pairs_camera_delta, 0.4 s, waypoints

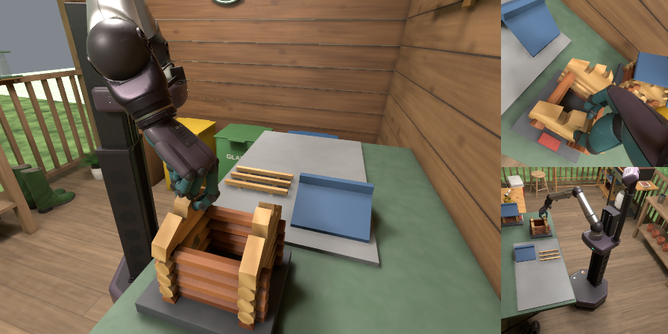R -103 51 442, -20 84 51, 93 32 -17, 20, tips 15 29 124, 24 63 126, 6 64 125, -10 43 56, -22 42 51. Base. Camera 438, 2 -89 -45

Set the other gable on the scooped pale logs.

position x=-1 y=+2 z=+1 rotation rx=-1.4 ry=+2.2 rz=-3.4 grip=-14 thumb thumb_x=+2 thumb_y=+21 thumb_z=-7 index index_x=-2 index_y=-13 index_z=-4 middle middle_x=+0 middle_y=-8 middle_z=-3 ring ring_x=+0 ring_y=-1 ring_z=+0 little little_x=+1 little_y=-1 little_z=+1 | base forward=+0 left=+1 turn_left=+0.0
